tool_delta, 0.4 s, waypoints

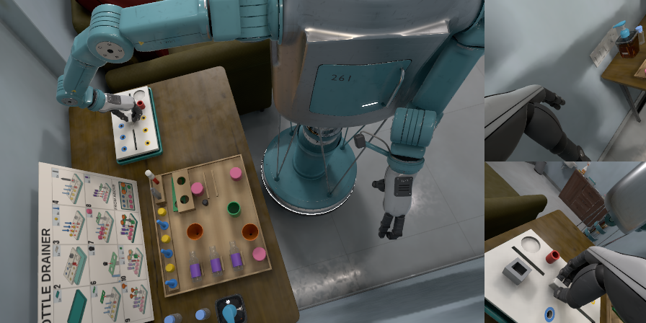R -442 904 555, -8 100 -4, 97 8 24, 7, tips 15 35 124, 24 56 125, 7 56 125. L 265 742 188, 0 100 0, -1 0 100, 96, tips 15 12 123, 21 -106 124, 4 -106 125. Base. Camera 1717, -7 92 39, 100 7 0

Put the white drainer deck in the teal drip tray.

R501500512499500501493t502520493i497489496m498487493 L500500500 B500500500
